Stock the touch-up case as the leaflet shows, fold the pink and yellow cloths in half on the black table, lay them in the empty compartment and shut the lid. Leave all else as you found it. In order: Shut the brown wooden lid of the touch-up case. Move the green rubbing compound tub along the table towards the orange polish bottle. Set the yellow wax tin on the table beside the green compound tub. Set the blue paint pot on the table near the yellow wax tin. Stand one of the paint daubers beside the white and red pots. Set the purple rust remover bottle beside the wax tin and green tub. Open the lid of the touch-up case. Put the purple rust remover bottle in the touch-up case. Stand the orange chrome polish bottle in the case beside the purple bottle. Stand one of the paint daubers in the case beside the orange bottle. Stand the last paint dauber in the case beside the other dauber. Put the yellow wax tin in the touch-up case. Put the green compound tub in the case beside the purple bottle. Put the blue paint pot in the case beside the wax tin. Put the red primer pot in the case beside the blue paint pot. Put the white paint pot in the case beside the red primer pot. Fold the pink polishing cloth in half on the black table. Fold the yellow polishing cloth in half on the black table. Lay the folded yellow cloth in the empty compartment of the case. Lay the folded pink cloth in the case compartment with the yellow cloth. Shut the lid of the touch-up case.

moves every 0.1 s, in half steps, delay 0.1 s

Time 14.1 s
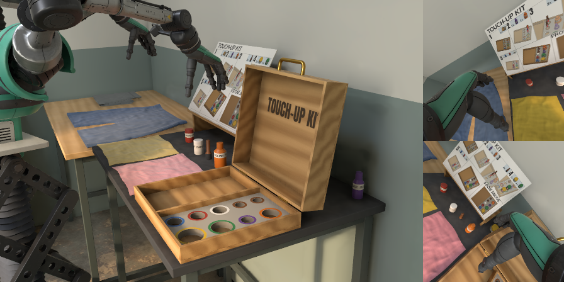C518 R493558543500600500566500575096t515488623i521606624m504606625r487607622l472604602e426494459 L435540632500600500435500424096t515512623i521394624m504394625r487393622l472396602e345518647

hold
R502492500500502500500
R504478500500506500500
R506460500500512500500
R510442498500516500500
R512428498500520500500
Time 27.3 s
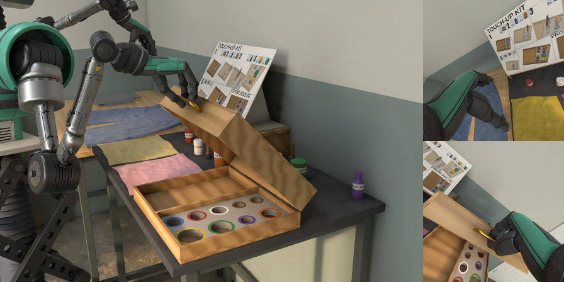C518 R483553484537591517582459540000t515538624i522549625m504551624r487551622l472552609e406590473 L436540633500600500435500424096t515512623i521394624m504394625r487393622l472396602e345518647

R464530483504500494500
R464532483506500494500
R466532483506500494500
R466532485506500494500
R468534485506498496500
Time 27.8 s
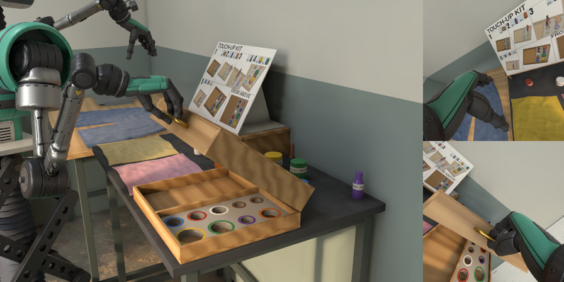C518 R475561480543588519580453538000t515538624i522549625m504551624r488551622l472551609e394597483 L436540633500600500435500424096t515512623i521394624m504394625r487393622l472396602e345518647

R468534485506498496500
R468536485506500494500
R470536485506500494500
R470536487506500494500t500522491i498488495l501497499e485512548
R472536487506498496500e502514554
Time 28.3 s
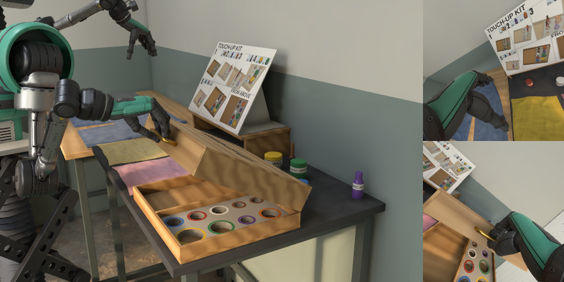C518 R468571477548585521577448537000t515538624i522549625m504551624r488551622l472551609e385601494 L436540633500600500435500424096t515512623i521394624m504394625r487393622l472396602e345518647

R472538487506498496500e514510558
R472538487506500494500e516506557
R472540487506500494500e518506555
R474540489506500494500e521504547
R476540489506498494500e523500541
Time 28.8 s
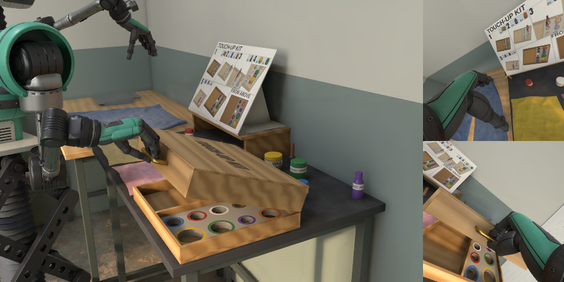C518 R462582474553581524573442535000t515537624i523549625m504551624r488551622l472551609e387603510 L436541633499600500435500424096t515512623i521394624m504394625r487393622l472396602e345518647

R476540489504498494500e525500539
R478540489504500496500e527498535
R478542491506500496500e527498531
R478542491506500494500e529496527
R480542491506498494500e531496521
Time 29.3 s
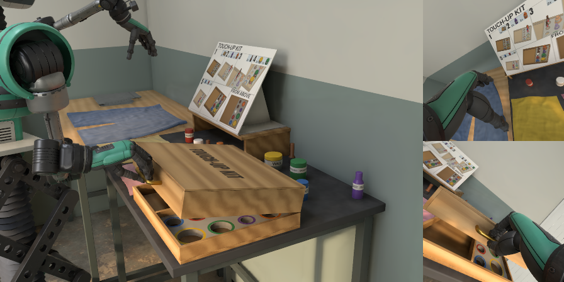C518 R458593472557578526570437534000t515537624i523549625m504551624r488551622l472551609e393603521 L436540633500600500435500424096t515512623i521394624m504394625r487393622l472396602e345518647

R482538493504500496500t502523490i496487494r500495497l502497499e532494517
R486532494504500496500e532494511
R488522494i499488495e528496507
R490512494504500498500i503490496e520498501
R492504494e510500498
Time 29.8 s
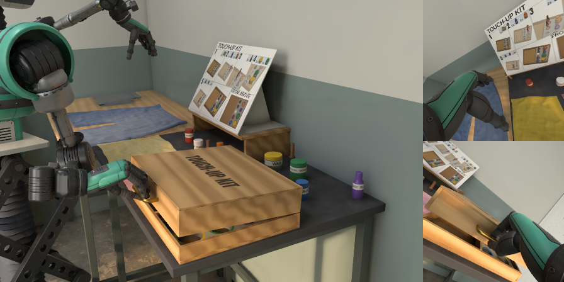C518 R456603471561574528567433533000t514537624i517550625m504551624r487551622l471551609e401601526 L436540633500600500435500424096t515512623i521394624m504394625r487393622l472396602e345518647

Ri501488495e504500496
hold
hold
R492496498i498487495l501497499
R494498498502500502500e510498498
R494502498e516498498
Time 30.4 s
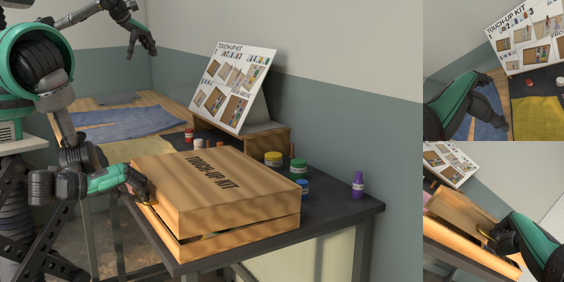C518 R456605471561574528566432532000t515538624i523550626m504551624r487552622l472552610e403601526 L436540633500600500435500424096t515512623i521394624m504394625r487393622l472396602e345518647

R494504498502500502500i496486494e514498498
R494506498500500504500m501500500e508498498
R494506498i494486493e506498498
R494506498t503524490i493486493m500498499l502498499e504500498
R492508498502498502500e502502496
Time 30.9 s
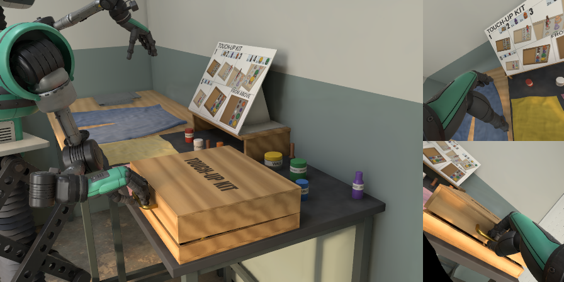C518 R456607471560575527568434533000t515536624i527548625m505551623r487551621l473550609e405600527 L436540632500600500435500424096t515512623i521394624m504394625r487393622l472396602e345518647

R494508498e500500496
R494508498i498489495l502498499e500500498
R494506498e500500498
R496508496e502502498
R498496498500500500500
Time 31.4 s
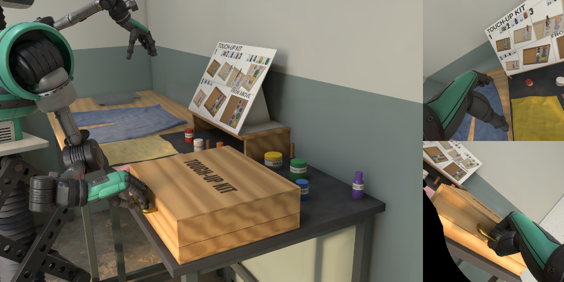C518 R455610471559576527568435534000t514538624i521550625m504550623r487551622l472552609e406600527 L436540633500600500435500424096t515512623i521394624m504394625r487393622l472396602e345518647

R498494498502500502500
hold
hold
hold
hold
R498496500500500500500
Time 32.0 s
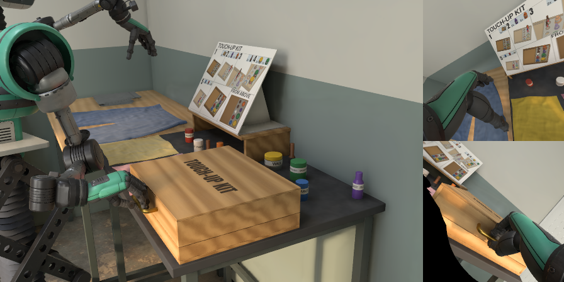C518 R455610471559576527568435534000t514539624i521550625m504550623r487551622l472552609e406600527 L436540633500600500435500424096t515512623i521394624m504394625r487393622l472396602e345518647

hold
Rt504521492i498487495l502498499
hold
R498498498t504519493i499488495
Rt502509497i501494498m500499500r500498499l501499500 L492500504
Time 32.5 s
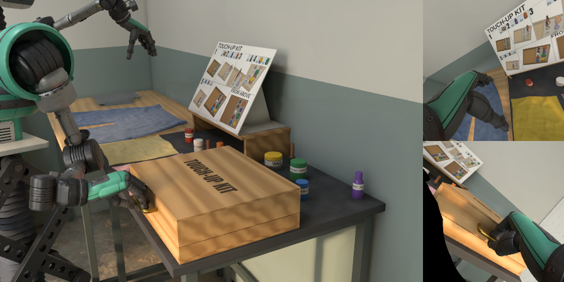C518 R455610471559576526568435534000t514538624i519550626m504550623r487551622l472552609e406600527 L436540632500600500435500424096t515512623i521394624m504394625r487393622l472396602e345518647

Rt500500499i501499500m500501500r500501500l500501500 L484502510
R496498498504500500500t500500499i500501500m500502500r500502500 L471504517
Rt500499500i500504501m500502500r500502500l500502500 L461506525
R496500496504500500500t500498500i500501500m500502500r500502500l500502500 L453508531
R496500496t500497500i500502499m500503500r500503499l501503500 L449510535
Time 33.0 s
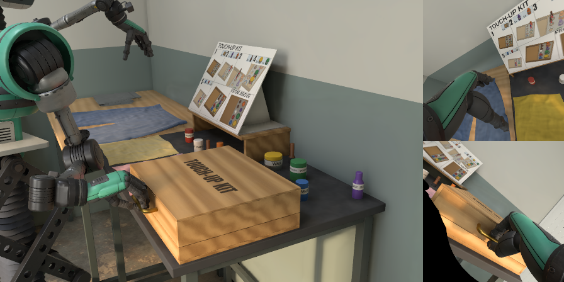C518 R455610471559576527568435533001t514536624i521553626m504552624r487554622l471553609e406600527 L431541636500600500435500424096t515512623i521394624m504394625r487393622l472396602e340519650

R496498496t500491500i500513499m500510500r500509499l501513500 L447512536
R496498496t501491500i500517497m500515500r500513499l501515500 L445512538
R496496496t501495500i500515497m500513500r501512499e490504494 L445512538
R496494498i500505499m500505501r501505500e488504494 L447512538
R494488496i500498501r501500500l501501500e488504494 L447512538
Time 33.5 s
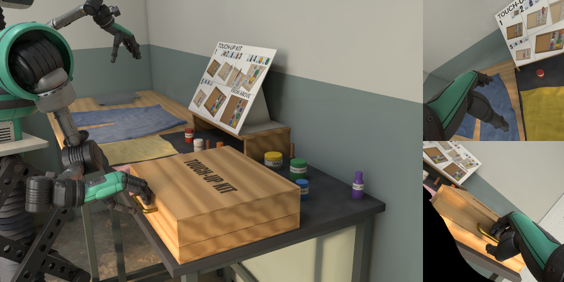C518 R453609470559576528569435533026t515527624i521569624m504567624r487568621l472569609e405601526 L417544645500600500435500424096t515512623i521394624m504394625r487393622l472396602e325523656

R490484496m500498501e488502490 L447510538
R486482494e486504490 L447512538
R484482494i500499500e484504488 L447512536
R486480492e484504488 L447512536
R488478494e486502488 L447512538
